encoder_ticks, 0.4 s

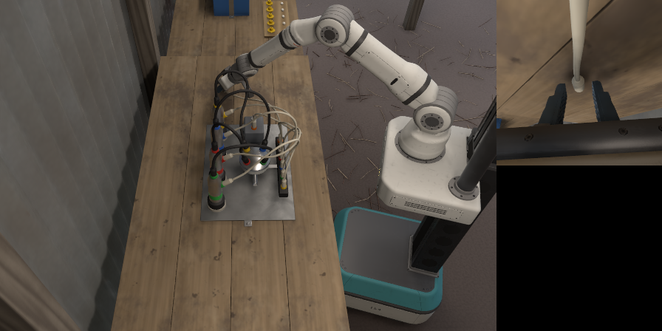R joints 9 56 80 -50 14 -116, 808 -159 876, 53 -27 -80, 46 89 0, 32. Torso joints 531. Base. Camera 332 1122 2057, 18 -61 -77, -96 -28 0
2149,2685,2956,1475,2208,733,32,531,0,0,2048

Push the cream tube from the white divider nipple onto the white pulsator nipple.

2149,2695,2956,1443,2202,766,32,531,0,0,2048
